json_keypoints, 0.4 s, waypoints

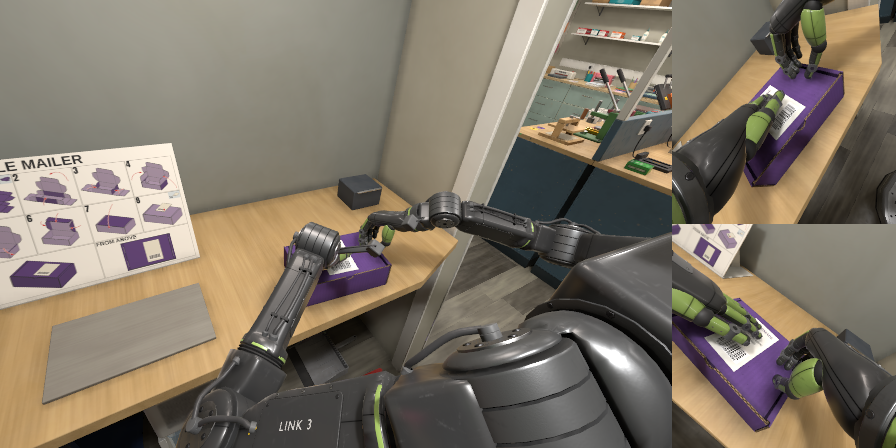R 532 32 945, 9 26 -96, 92 35 18, 15, tips 15 32 124, 21 61 125, 4 61 126, -13 62 122, -27 64 109. L 469 156 919, -7 -12 -99, -91 41 1, 30, tips 55 -104 74, 27 -143 97, -3 -156 99, -18 -146 96, -39 -123 85. Base. Camera 8 404 1454, 73 -37 -58, -39 -91 10
{"right": {"points": [521.3, 0.9, 1060.6, 516.1, 25.9, 942.0, 547.9, 38.2, 948.3], "thumb": [15.4, 31.5, 124.0], "index": [21.3, 61.1, 125.1], "middle": [3.5, 61.4, 125.6], "ring": [-12.6, 61.6, 121.9], "little": [-27.2, 63.9, 109.3]}, "left": {"points": [476.9, 170.4, 1037.6, 446.1, 166.5, 919.0, 492.0, 145.8, 918.5], "thumb": [55.4, -104.2, 74.1], "index": [26.7, -143.5, 96.8], "middle": [-3.1, -155.6, 98.6], "ring": [-17.8, -145.9, 95.7], "little": [-39.4, -122.7, 85.3]}, "base": [0.0, 0.0, 0.000]}

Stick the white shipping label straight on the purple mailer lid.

{"right": {"points": [520.3, 1.7, 1053.5, 514.1, 25.8, 934.6, 548.9, 38.7, 941.4], "thumb": [15.6, 29.5, 125.8], "middle": [3.6, 61.7, 124.8], "ring": [-12.6, 61.0, 121.5], "little": [-27.1, 63.3, 109.2]}, "left": {"points": [436.6, 159.5, 1031.9, 404.2, 155.6, 914.1, 446.3, 136.6, 912.2], "thumb": [55.4, -104.5, 74.2], "index": [26.6, -144.0, 95.9], "middle": [0.5, -147.7, 107.5], "ring": [-17.9, -144.6, 98.6], "little": [-39.4, -122.8, 85.2]}, "base": [-0.4, 0.1, 0.000]}
